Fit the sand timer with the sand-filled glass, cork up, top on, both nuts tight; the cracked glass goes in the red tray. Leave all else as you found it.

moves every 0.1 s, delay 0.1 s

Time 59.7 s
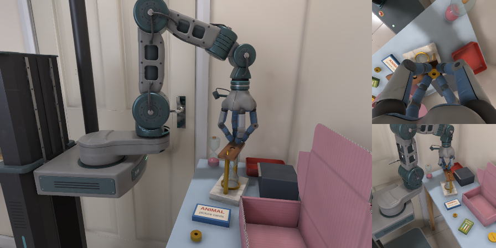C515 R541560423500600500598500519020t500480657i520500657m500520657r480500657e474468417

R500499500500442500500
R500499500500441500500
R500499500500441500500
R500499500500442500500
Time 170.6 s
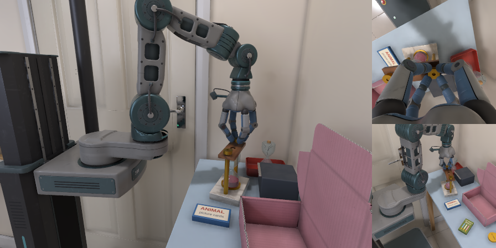C515 R541560424501600500600499493021t500480657i519500657m500520658r479500657e475468410

R499499498500561500500
R499499498500560500500
R499499499500560500500
R499500499500560501500
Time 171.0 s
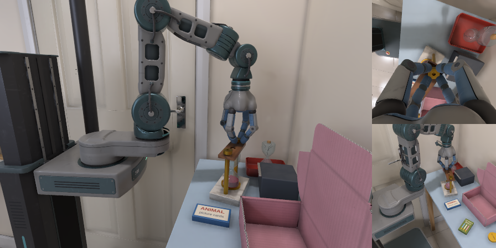C515 R541560423500600500558500419021t500480657i519500657m500520658r479500657e475468415

R498500499500561500500
R498499499500561500500
R498499499500560500500
R499500499500560501500
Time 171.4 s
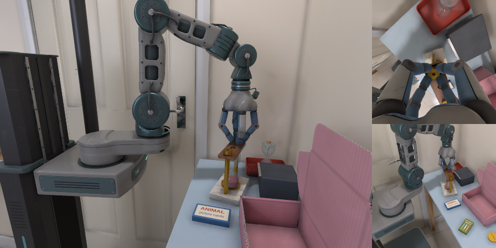C515 R541560423501600500474501403021t500480657i519500657m500520658r479500657e474468421

R499499499500560501500e500500509
R499499499500560500500
R499499499500560500500
R499499500500549500500
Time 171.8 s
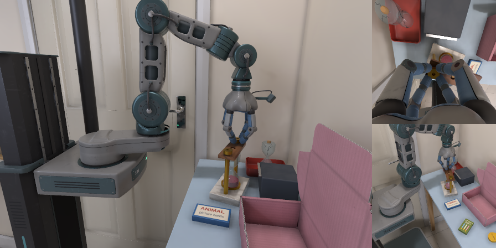C515 R541560423500600501410501457020t500480657i519500657m500520658r479500657e474468425

R499499500500531500500e501500512
R500499500499518500500e502501520
R500499500499513500500e503502528
R500499500500513500500e504504532
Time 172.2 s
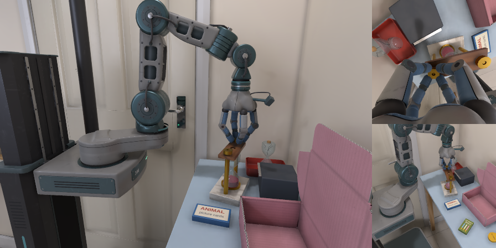C515 R541560423500600500400500498020t500480657i519500657m500520658r479500657e474468430

R499499499500509500500
R499499499499504500500e500503510
hold
hold
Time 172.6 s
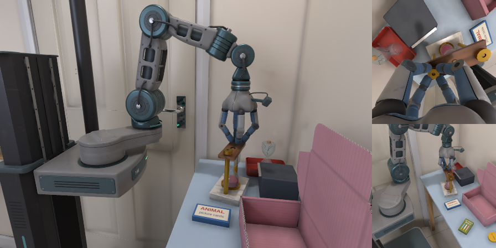C515 R541560423500600500401500511020t500480657i519500657m500520658r479500657e475469439

hold
Rt500508496i489500495m500487494r512500495
Rt500502499i497500499m500497499r503500499
Rt500498500i502500500m500502500r498500500
Rt500497500i504500500m500503500r497500500
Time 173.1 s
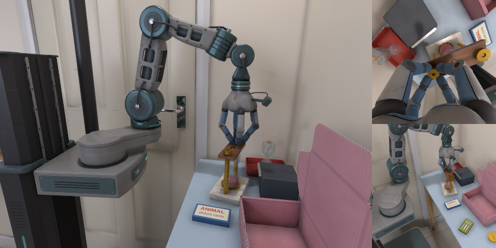C515 R541560423500600500401500511022t500479657i520500657m500520658r478500658e475469439

Rt500494500i507500500m500507500r494500500
R500500500t500492500i508500500m500508499r492500499
Rt500495500m500506499r495500499
Rr499500500
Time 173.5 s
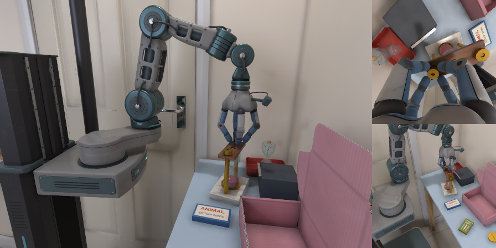C515 R541560423500600500401500511037t500472658i527500657m500528658r471500657e475469439

R500500500500496500500
R500500500500484500500
R500500500500469500500
R500500500500454500500
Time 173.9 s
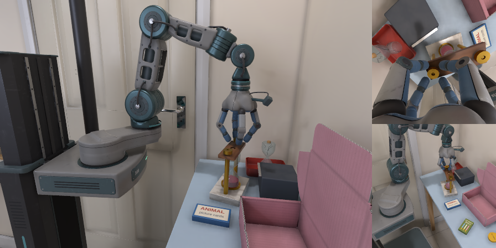C515 R541560423500600500400500495039t500471658i529500657m500529657r471500658e475469439

R500500500500445500500
R500500500500441500500
R500500499500440500500
R500500499500440500500
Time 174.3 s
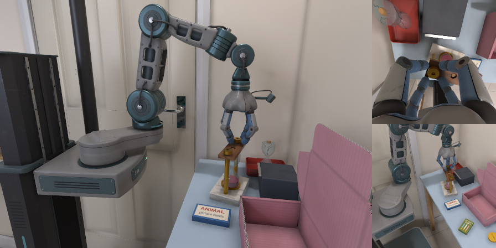C515 R541560423500600500434500425039t500471658i529500657m500529657r471500658e475469436

R500500500500440500500
R500500500500440500500
R500500500500440501500
R500500500500440501500
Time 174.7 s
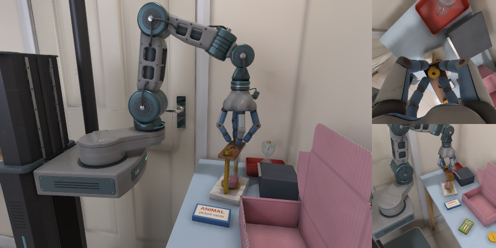C515 R541560423501600500504500400039t500471658i529500657m500529657r471500658e474468434

R500500500500440500500
R500500500500440500500
R500500499500439500500
R500500500500439500500
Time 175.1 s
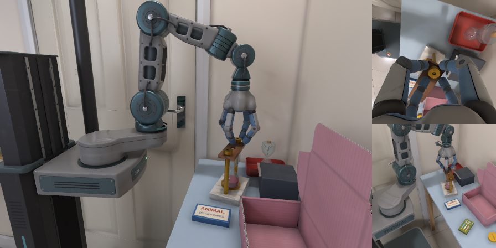C515 R541560423500600500586500449039t500471658i529500657m500529657r471500658e474468430

R500499500500440500500e500500493
R500500500500440501500
R500500500500440501500
R500500499500440500500
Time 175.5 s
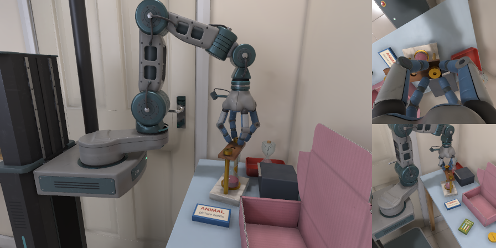C515 R541560423500600500594500534039t500471658i529500657m500529657r471500658e474468426

R499500500500440500500
R500500500500440500500
R500500500500440500500
R500500500500440500500
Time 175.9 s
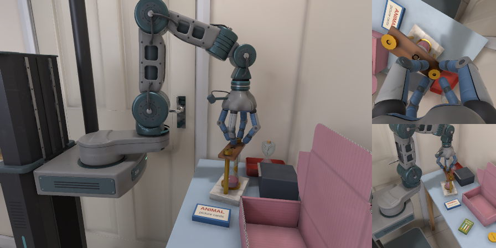C515 R541560423500600500544500590039t500471658i529500657m500529657r471500658e474468422

R500500500500440500500
R500500500500440500500
R500500500500440500500e500500491
R500499500500440500500
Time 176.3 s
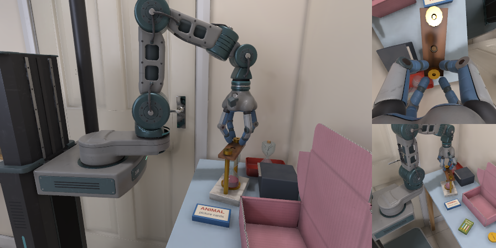C515 R541560423500600500450500586039t500471658i529500657m500529657r471500658e475468416

R500499500500440500500
R500500499500440500500
R500500499500446500500
R500500501501463500500
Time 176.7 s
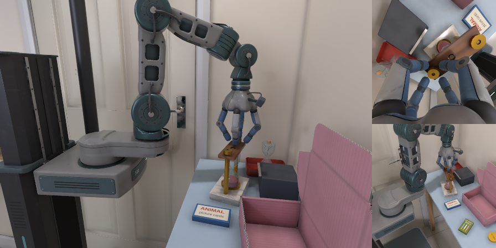C515 R541560423500600500404500527039t500471658i529500657m500529657r471500658e475468412

R500500500501478500500e502500486
R501500500500485500500e505501476
R501500498500487500500e507503469
R499500499501489500500e505504473
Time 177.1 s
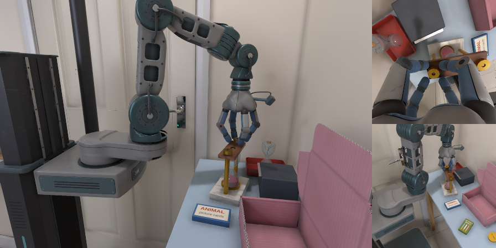C515 R541560423500600500401500486039t500471658i529500657m500529657r471500658e477468406

R498500501
hold
R500500502500500500500
R500500500
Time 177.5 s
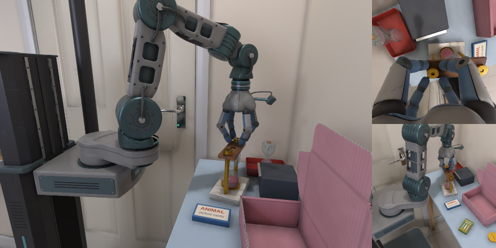C515 R541560423500600500403500476039t500471658i529500657m500529657r471500658e478469399

hold
Rt500504500i497500500m500497500r504500500
Rt500505500i495500500m500496500r505500500
Rt500505500m500496500r505500500
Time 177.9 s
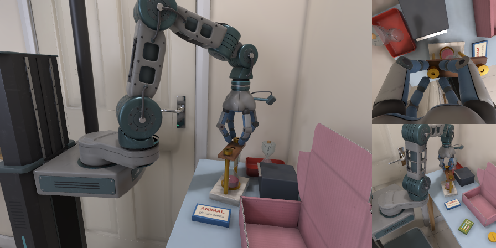C515 R541560423500600500403500476038t500472658i529500657m500529657r472500658e478469399

Rt500505500i495500500m500496500r505500500
Rt500505500i495500500m500496500r505500500
Rt500500499i495500500m500496500r505500500
Rt500499499i495500500m500496500r500500499
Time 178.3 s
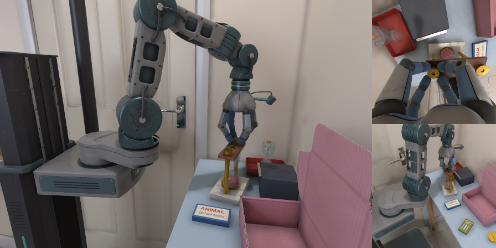C515 R541560423500600500403500476027t500477658i522500657m500523657r478500658e478469399

Ri501500500m500496500r500500499
Ri501500499m500496500
Rm500496500
Rt500504498i492500497m500495497r507500497
Rt500508496i485500494m500489494r513500494
R501500500500501500500t500512495i480500491m500483491r519500491
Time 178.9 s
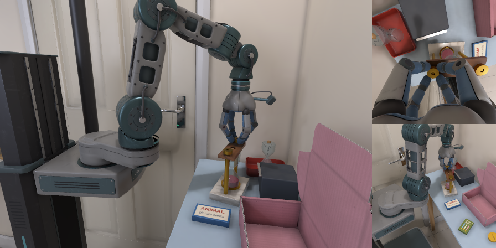C515 R541560423500600500403500476023t500476657i521500657m500519657r478500657e478469399

R501500500500510500500
R500499500500523499500
R500499500500539499500
R501499500500551500500
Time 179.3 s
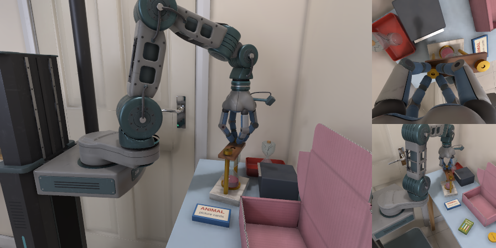C515 R541560423500600500400500498021t500478656i519500657m500518657r479500657e478469400

R501499500500556500500
R501500499500557500500
R501500499500558500500
R501499499500558500500
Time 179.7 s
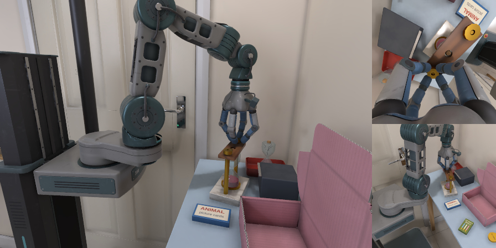C515 R541560423500600500430500571021t500478656i519500657m500518657r479500657e477468402

R500499498500558500500e499500502
R500500498500558500500
R500500498500558500500
R499500498500558501500
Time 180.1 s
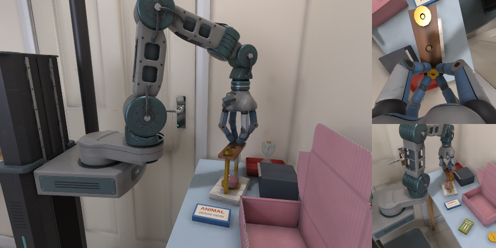C515 R541560424501600500495500600021t500478656i519500657m500519657r479500657e477468403

R499500498500558501500
R499500497500558501500
R498500498500558500500
R498500498500558500500
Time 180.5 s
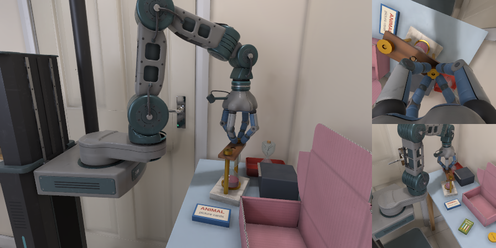C515 R542560424500600500571499570021t500478656i519500657m500519657r479500657e477468406

R498500498500558501500
R498500498500558501500
R497500498500558501500
R497500498500558501500t500509496i481500490m499483491r517500492
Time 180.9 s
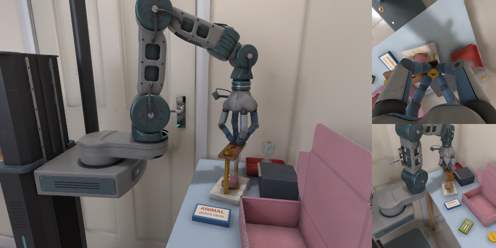C515 R542560424501600500599499483021t500478656i520500657m500519657r479500657e475468411

R497500498500558501500
R497500498500558501500
R497500498500558501500
R497500499500558501500
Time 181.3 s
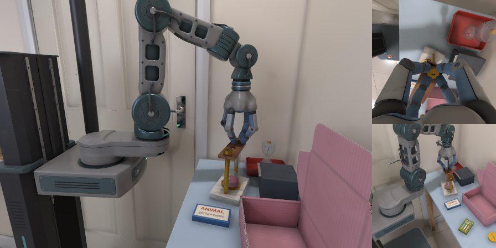C515 R542560423500600500561500421021t500478656i520500657m500519657r480500657e475468414

R498500499500558500500
R498499499500557500500m499484491r516500492
R498499500500557501500
R498500500500557501500e500500509
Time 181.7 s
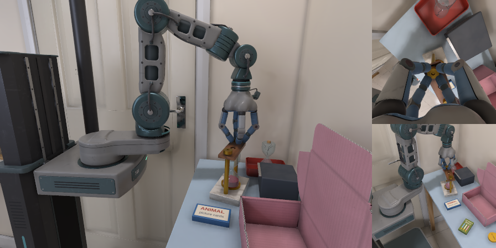C515 R541560423501600501482501402021t500478657i520500657m500518657r479500657e474468420

R499500500500555500500m499485492
R499499500500552500500
R499499500500546500500
R500499500500540500500
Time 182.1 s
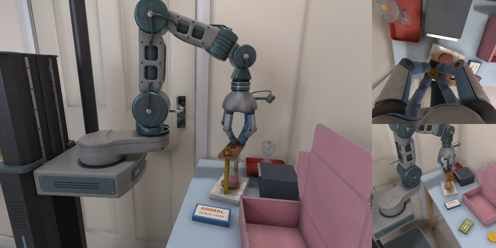C515 R541560423500600501417501444021t500478657i519500657m500518656r479500657e474468424

R500499500500531500500
R500499500500523500500m499485492
R501499500500518500500m499485492e502500516
R501499500500516500500m499485492e504501527
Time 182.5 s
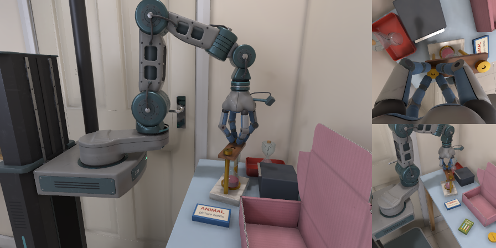C515 R541560423500600501400500492021t500478657i519500657m500518656r479500657e474468429

R500500500499513500500m499485492e503503529
R499499500499507500500m498485492
Rm498485492
Rm498485492
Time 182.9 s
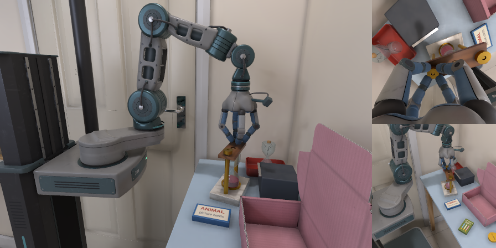C515 R541560423500600500400500506022t500477657i519500657m500518656r479500657e475469436

Rm498485492r517499492
Rm498485492r517499492
Rm498485492r517499492
Ri481499490m498485492r517499492
Ri481499490m498485492r517499492
Ri481499490m498485492r517499492
Ri481499490m498485492r517499492
Rm498485492r517499491
Rm498485492r517499491
Ri481499489m498485492r517499491
Rt500505498i490500495m499492496r509499496
R499499499500499500500t500501500i500500501m500501500r500500501
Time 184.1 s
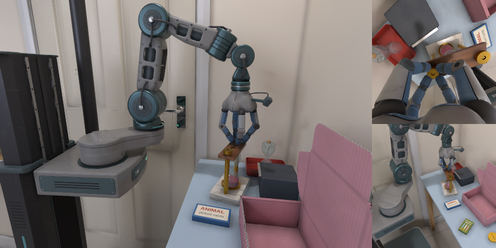C515 R541560423500600500400500506022t500477657i519500657m500518656r479500657e475469436

R499499499500498500500t500498500i502500500m500502500r498500500
R499499500500497500500t500496500i504500500m500504500r496500500
R499496500t500490499i513500499m500513500r489500499
R500490500500499500500t500476499i523500499m500523500r478500499
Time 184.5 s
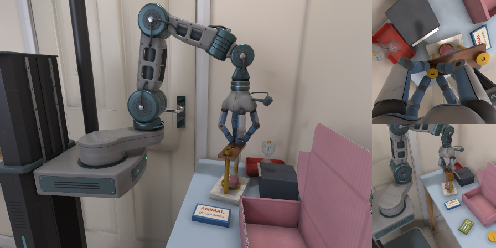C515 R541559423500600500400500502033t500472657i525500657m500524657r473500658e474468436

R499485499500490500500t500483500i520500500m500520501r482500500
R495483498500474500500m500513500
R487480495500460500500t500500501m500506500
R475479492500453501500
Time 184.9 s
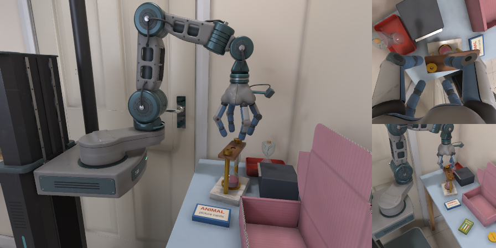C515 R539553423501600500402501478069t500455657i543500657m500543657r456500657e472468436

R465478489500450501500
R458478486500449500500e458504505
R455479485500451500500
R455481487500455501500
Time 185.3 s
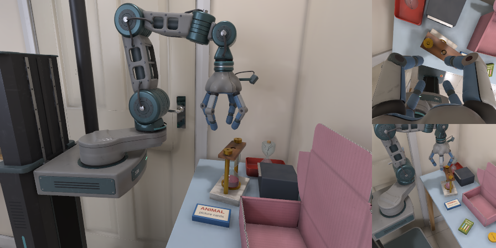C515 R522543417502600500449501414069t500456658i544500657m500544657r456500657e452470437

R460484489500464502500
R467486490500477502500
R475489493500488501500
R482492495500495501500
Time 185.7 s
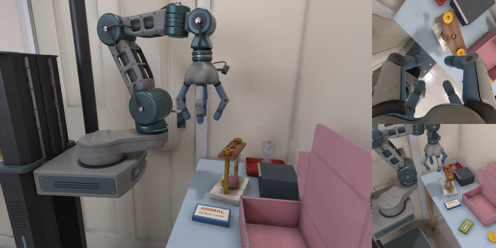C515 R508537413501600500485500401069t500456658i544500657m500544657r456500657e440476441

R489496497
hold
R499499500
hold
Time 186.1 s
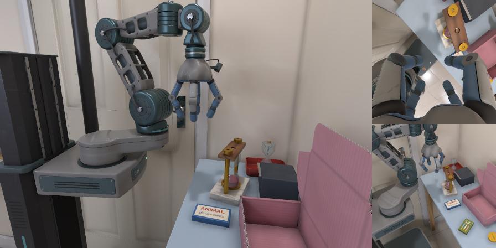C515 R505536412500600500486500401069t500456658i544500657m500544657r456500657e439477442

hold
hold
hold
hold
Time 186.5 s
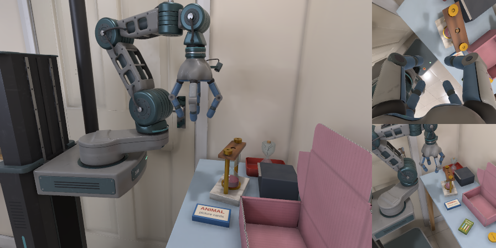C515 R505536413500600500486500401069t500456658i544500657m500544657r456500657e439477442

hold
hold
hold
hold
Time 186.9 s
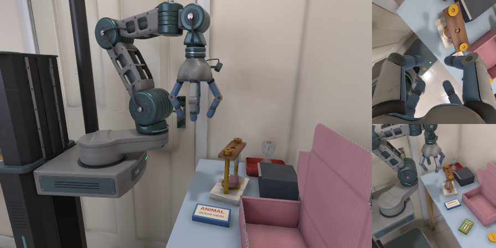C515 R505536413500600500486500401069t500456658i544500657m500544657r456500657e439477442

done
